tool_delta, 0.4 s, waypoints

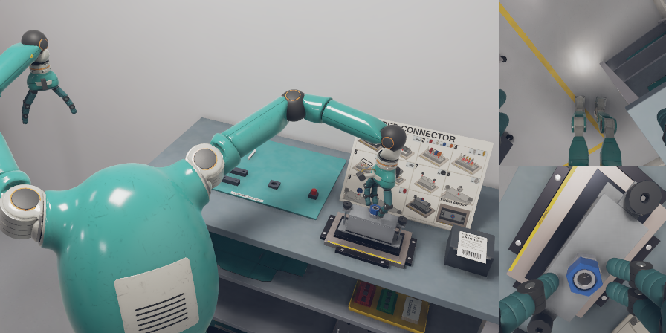R 408 897 1174, -1 100 0, -26 0 96, 41, tips 0 -30 145, 12 28 146, -12 28 146. L -613 758 1429, 0 100 0, 89 0 46, 126, tips 0 75 145, 12 -74 147, -12 -74 147. Base. Camera 1031, 2 55 84, 100 -4 0

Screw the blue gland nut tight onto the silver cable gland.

R499501500501500404501t500499500i500500500m500500500 L500500500
